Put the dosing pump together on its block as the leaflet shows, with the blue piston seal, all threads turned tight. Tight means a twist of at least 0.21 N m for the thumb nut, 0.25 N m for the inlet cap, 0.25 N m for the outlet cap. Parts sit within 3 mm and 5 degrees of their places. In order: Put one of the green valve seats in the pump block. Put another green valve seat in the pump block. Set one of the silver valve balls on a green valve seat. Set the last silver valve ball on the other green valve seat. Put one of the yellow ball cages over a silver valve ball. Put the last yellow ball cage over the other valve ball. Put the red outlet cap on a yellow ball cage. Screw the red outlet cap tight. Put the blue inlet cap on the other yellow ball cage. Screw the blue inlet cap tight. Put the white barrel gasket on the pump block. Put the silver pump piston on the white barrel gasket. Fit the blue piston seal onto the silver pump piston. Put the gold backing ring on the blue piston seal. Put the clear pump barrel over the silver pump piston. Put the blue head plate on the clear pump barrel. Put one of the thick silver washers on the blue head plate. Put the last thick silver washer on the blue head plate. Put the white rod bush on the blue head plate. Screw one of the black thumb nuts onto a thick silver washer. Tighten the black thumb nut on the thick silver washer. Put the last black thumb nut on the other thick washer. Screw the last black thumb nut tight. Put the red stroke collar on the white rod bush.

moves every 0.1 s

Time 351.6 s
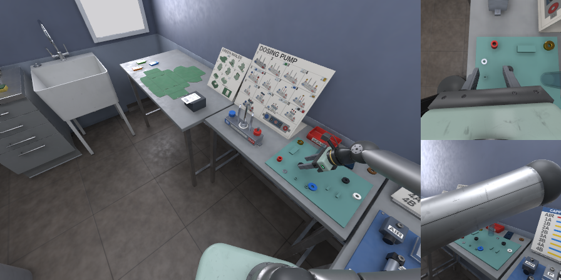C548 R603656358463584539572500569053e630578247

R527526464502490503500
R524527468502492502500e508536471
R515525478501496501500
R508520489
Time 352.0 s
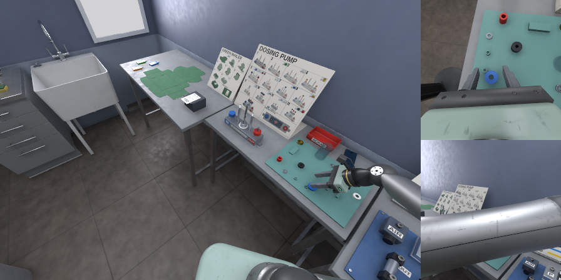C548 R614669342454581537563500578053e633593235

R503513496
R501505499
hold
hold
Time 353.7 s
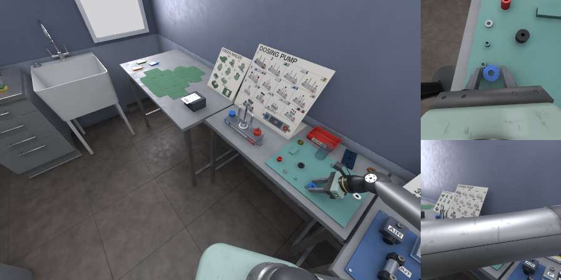C548 R615678341454581537563500578038e634597235

hold
hold
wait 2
R500493500
R500484501
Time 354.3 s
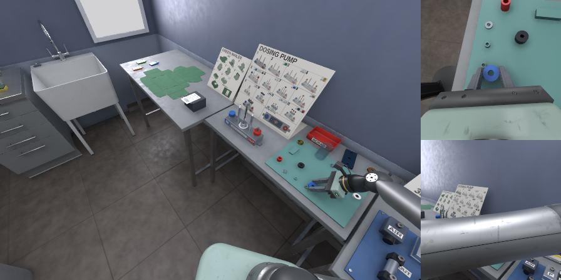C548 R615676341454581537563500578038e634597235

R498471503
R495462506500501500500e496481500
R488459517500506500500
R480462529500513500500
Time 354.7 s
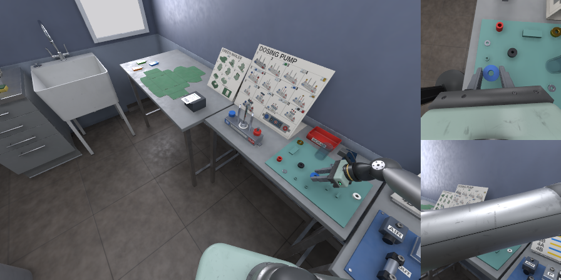C548 R612661345456581539566500575038e632587236

R474467536500518500500
R473470539500521500500
R473474541500524501500
R471476542501525501500
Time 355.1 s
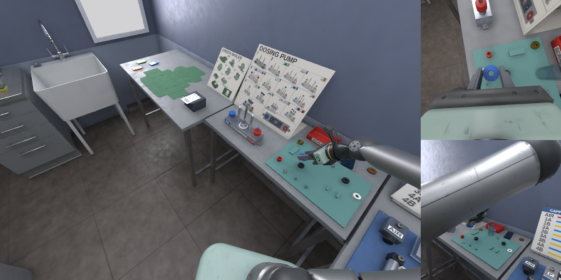C548 R599646365473581552589501546038e624565250

R471478542501526500500
R472480541500527499500
R473482539500526500500e429450551
R475483536500525500500e434467543
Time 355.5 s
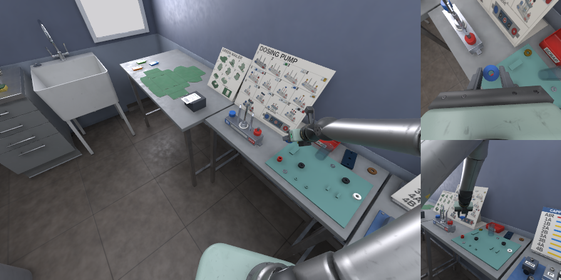C548 R588639380492581558599500513038e597539272

R477485534500524500500e438477539
R476485535500524500500e446487535
R475485536500525500500e453495534
R473486539500526500500e458503536
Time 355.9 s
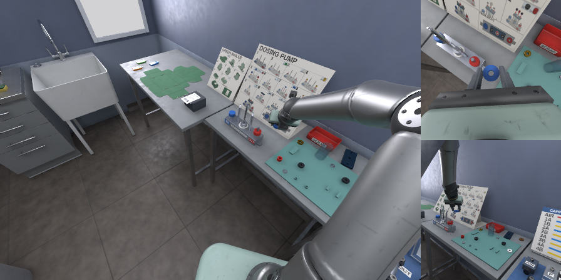C548 R576631399517581556596500471038e573533288

R471487541500526500500e464511538
R470488542500526500500e469519541
R470489542500525500500e472525543
R469491542500523499500e472532545
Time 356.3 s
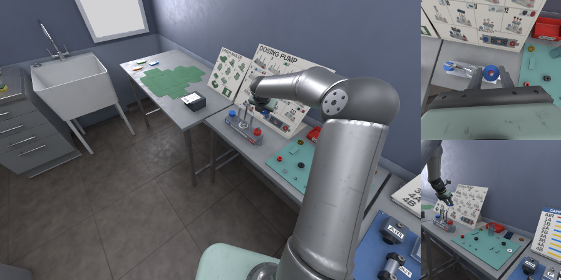C548 R563625417537581545578500437038e559541307

R469493542501521499500
R471496541501518500500
R475500535500513500500
R483508523500507500500
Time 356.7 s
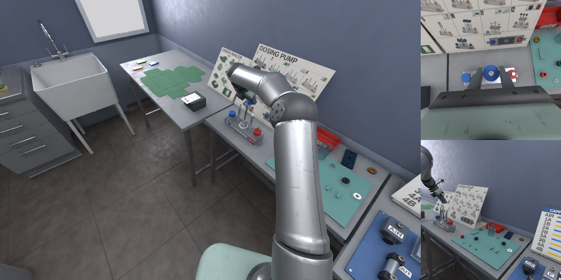C548 R551625434547581535560499420038e546560325

R491512512
R498508505
hold
hold
hold
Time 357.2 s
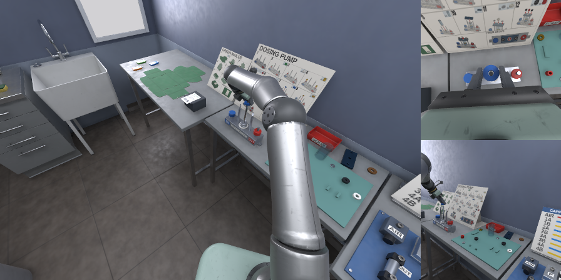C548 R549628436547581535560500420038e543565329

hold
R500503500
R500505500
R500506500
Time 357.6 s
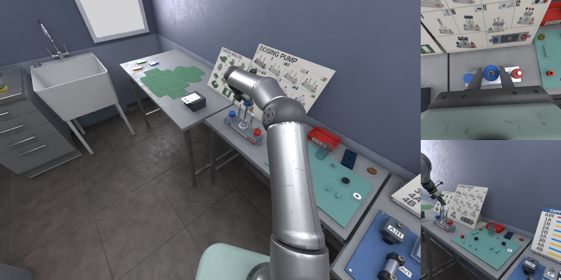C548 R549629436547581535560500420038e543565329

R500505500
R500504500
R500503500
R500502500
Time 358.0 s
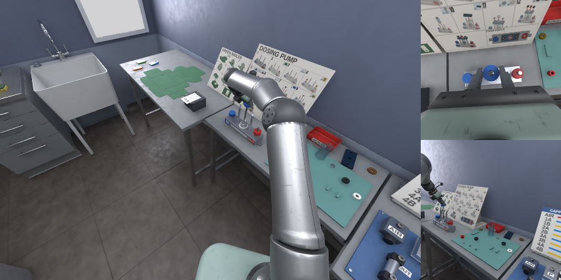C548 R549631436547581535560500420038e543566329

hold
hold
hold
R500506500
R500512500
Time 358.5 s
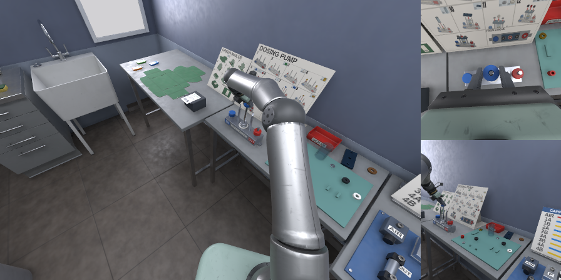C548 R549631436547581535560500420038e543566329

R499519500
R499525500
R500530500
R500531500
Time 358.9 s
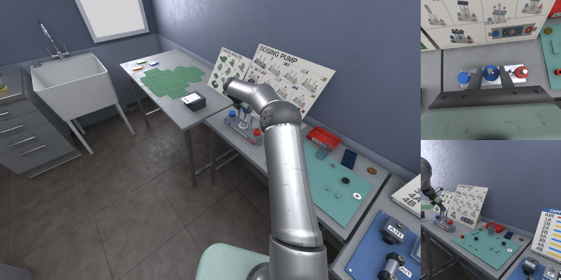C548 R549643436547581535560500420038e542569331

R500532500e502513506
R500532500e502514506
R500528500e501513505
R499521500
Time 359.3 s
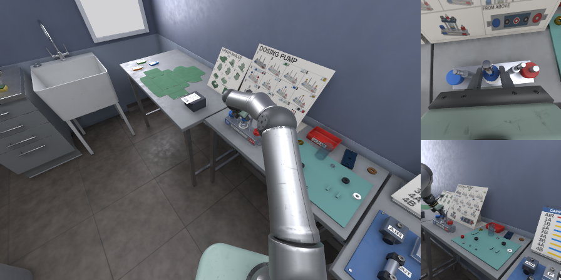C548 R549655436547581535560500420038e543576334

R500515500
R500509500
R500505500
R500503500500500500510
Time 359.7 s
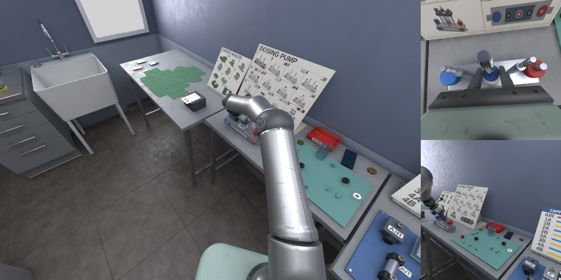C548 R549661436547581535560500420038e542578335

R500501500500500500507
hold
hold
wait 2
R501493500
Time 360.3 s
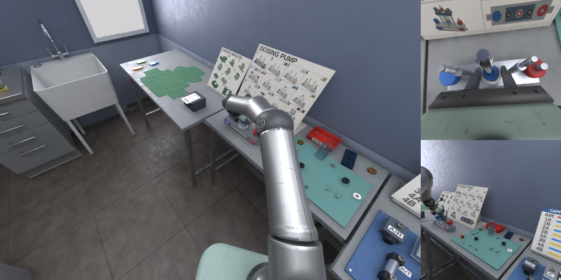C548 R549661436547581535560500420045e542578335

R501484500
R500473499
R499465500
R500459500
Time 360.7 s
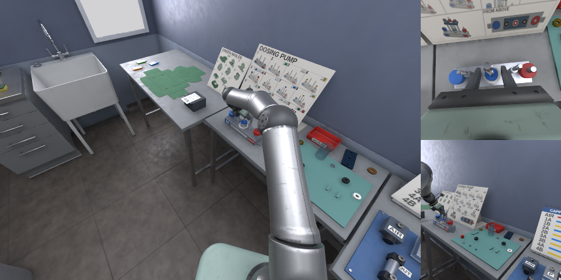C548 R549650436547581535560500420045e543572333

R501455500
R503451498
R506452496e507481489
R518464490501501499500
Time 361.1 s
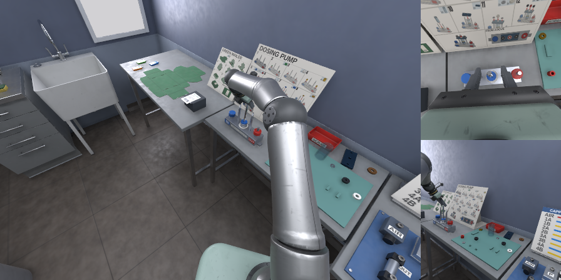C548 R551629435547581535560500420045e544564328

R531480483501501499503
R540497478501502499500
R546512475501503498500
R547523474501504498500
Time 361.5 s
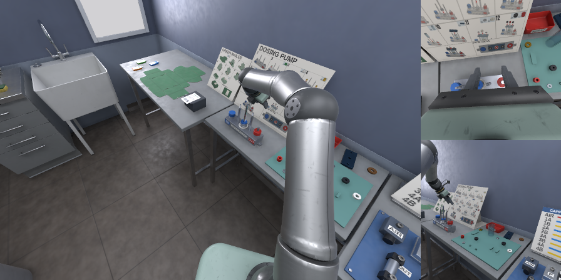C548 R567627426550579535558500418048e552553320

R546527475501504498500e518491489
R544530477501504497500e516496493
R543532478502505497500e513499496
R542533478502505497500
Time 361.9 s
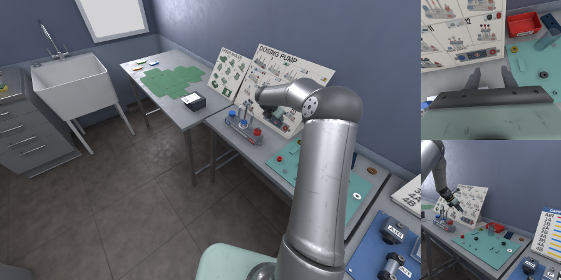C548 R587640415555576534552500414048e559551316

R542534479501504497500
R542535481501504498500
R542536482501504498500
R543536485501503498500
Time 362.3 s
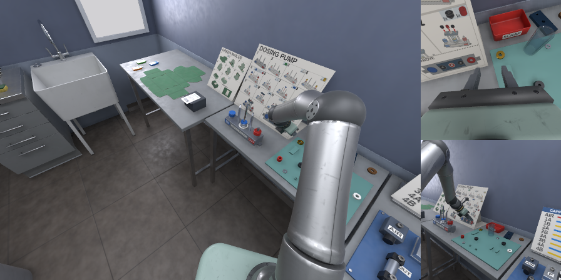C548 R606656406560574531546500411048e563555319

R542534490501502498500e515520510
R540527501501502498500e519524510
R535519512
R525514516
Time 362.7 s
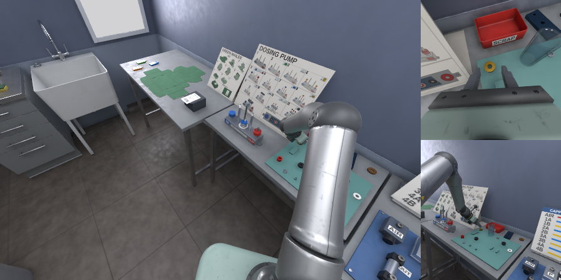C548 R622667405563572530544500410048e571565323

R517511513
R509507507
R503503502
hold
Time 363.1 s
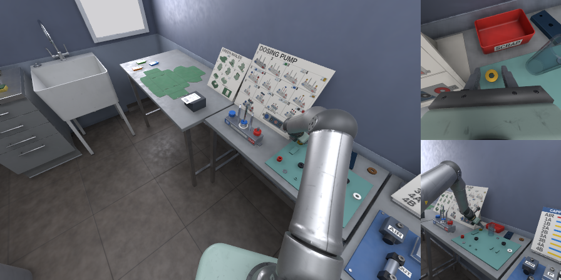C548 R629672409563572530544500410048e574571325

R499500500
hold
hold
R500506500
R500511500
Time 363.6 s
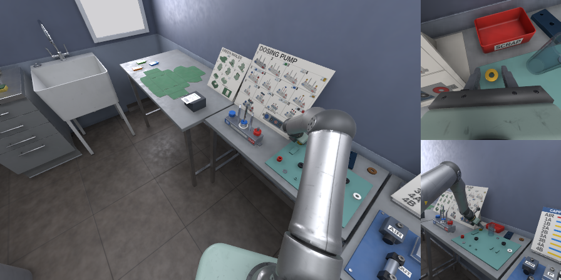C548 R629674409563572530544500410048e574571326

R500511500
R500509500
R499507500
R500504500
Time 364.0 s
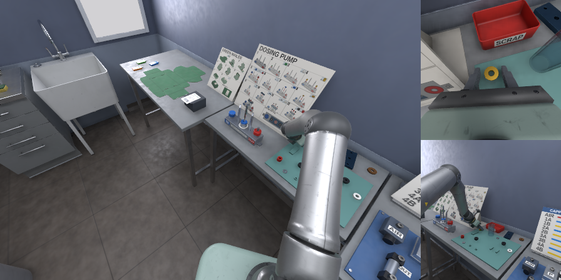C548 R628677409563572530544500410048e573574327

hold
hold
R500500500500500500481
hold
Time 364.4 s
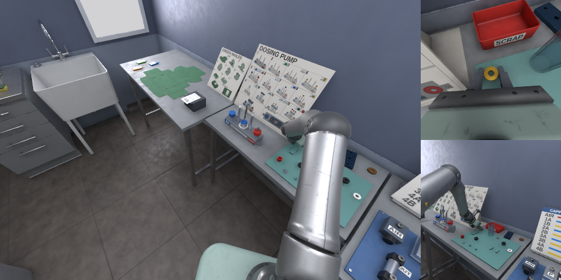C548 R629677409563572531544500410032e573574327

hold
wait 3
R498494499
R494486497
R483477495
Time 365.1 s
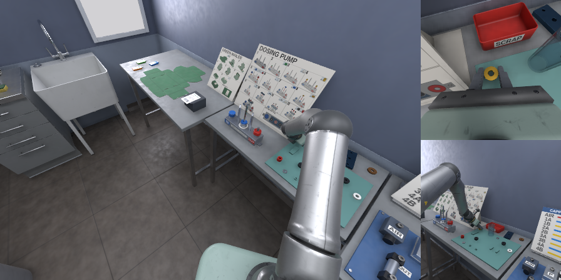C548 R628675409563572531544500410032e572571326

R473471495
R464468501500499500500
R459467508500497500500
R456467514499497500500e486483492
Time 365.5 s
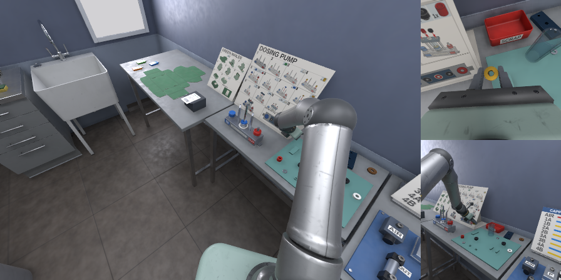C548 R612660409562572532546500411032e565560322

R456468516499497500500
R457469517500496500500
R456470517500496500500
R456470518500496500500
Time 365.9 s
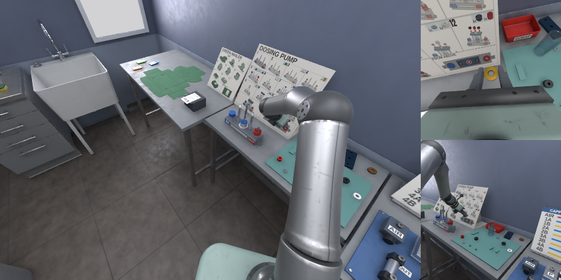C548 R593646417560572535551500414032e558555320

R456471519500496500500
R456472519500496500500
R455473520501496500500e486501503
R455474520501497500500
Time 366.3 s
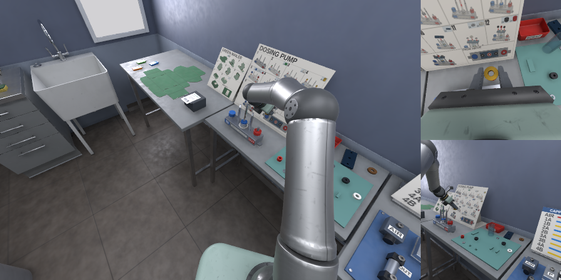C548 R572634425557572539556500417032e551554321

R455476520500497500500
R455480520500497500500
R461486518500498500500
R474499512
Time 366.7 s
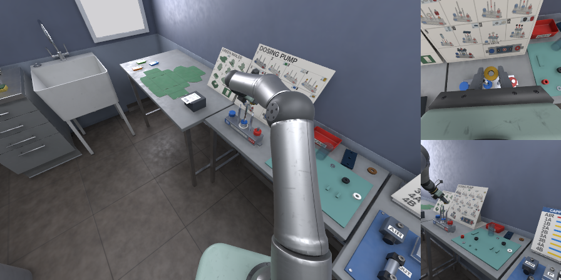C548 R553625434556572541559500419032e542559325

R485509507
R494508503
R499504501
hold
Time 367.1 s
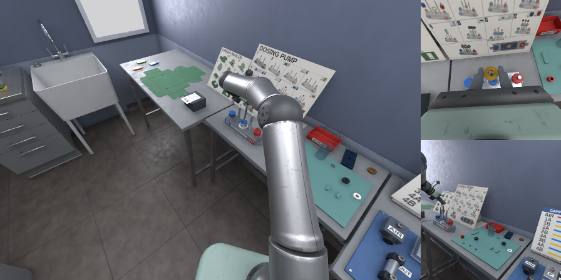C548 R549627436556572541560500420032e539562327

hold
hold
R500502500
R500505500
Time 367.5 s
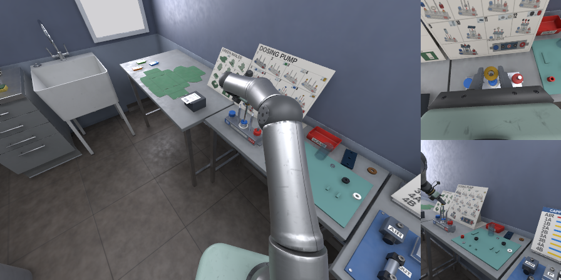C548 R550628436556572541560500420032e539562327

R500506499
R500505499
R500504500
R500504500
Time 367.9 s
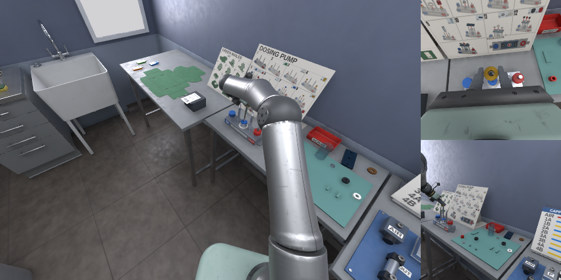C548 R550631436556572541560500420032e539563328

R500502500
hold
hold
R500505500
R500511500
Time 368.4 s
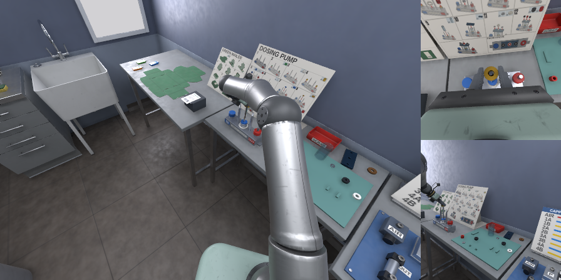C548 R550632436556572541560500420032e539563328

R500518500
R500523500e502509505
R500528500e502511505
R500530500e500512506
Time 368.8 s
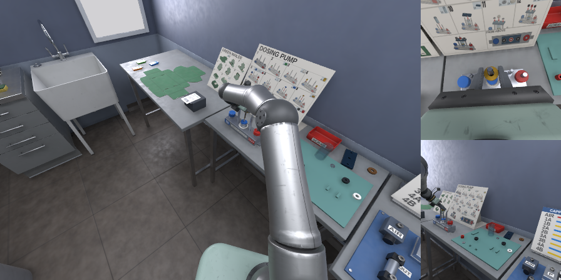C548 R550640436556572541559500420032e539567330

R500530500
R500529500
R500526500500499500500
R500520500
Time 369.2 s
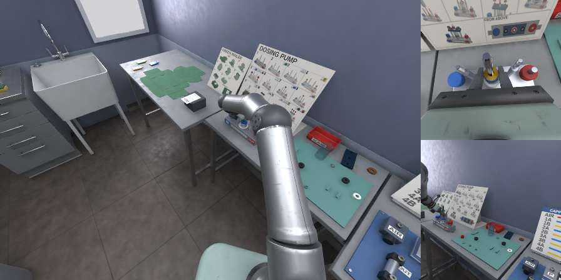C548 R550655436556572542560500420032e538573333

R500514499
R500508500
R500505500
R500503500500500500510
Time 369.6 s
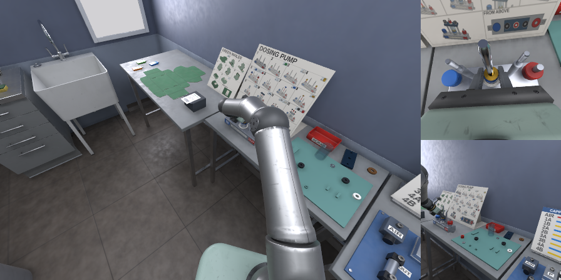C548 R550659436555572542560500420032e538575334

R500501500500500500508
hold
hold
hold
hold
